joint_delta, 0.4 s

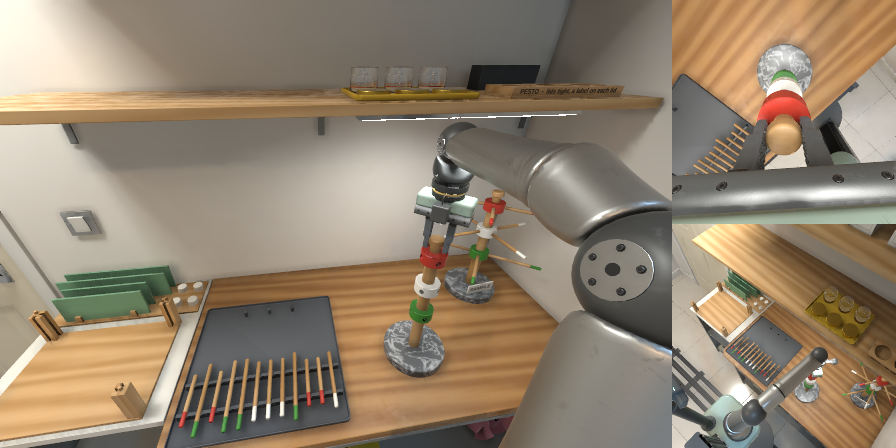R joints 65 19 58 85 -16 85 -144, 489 -163 374, 1 0 -100, -67 -74 -1, 32. Torso joints 549. Base. Head -9 30. Camera 22 137 725, 85 -13 -51, -15 -99 0

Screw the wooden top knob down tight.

R463489445496519501712468 B500500500
